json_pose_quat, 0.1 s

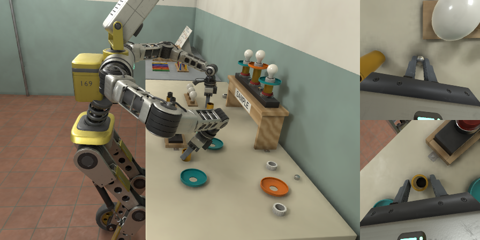R 328 -238 29, -45 26 -86, 50 86 0, 51. L 526 300 17, 0 -1 -100, 26 97 -1, 19. Base. Camera 153 -1155 618, 13 89 -43, 99 -12 7
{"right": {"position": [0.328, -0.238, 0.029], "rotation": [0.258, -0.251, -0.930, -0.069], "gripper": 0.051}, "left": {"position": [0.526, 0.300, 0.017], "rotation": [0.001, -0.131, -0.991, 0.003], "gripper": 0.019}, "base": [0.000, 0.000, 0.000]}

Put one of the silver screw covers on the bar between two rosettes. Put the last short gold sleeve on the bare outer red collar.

{"right": {"gripper": 0.019}, "left": {"position": [0.525, 0.300, 0.016], "rotation": [0.000, -0.131, -0.991, 0.002], "gripper": 0.000}}
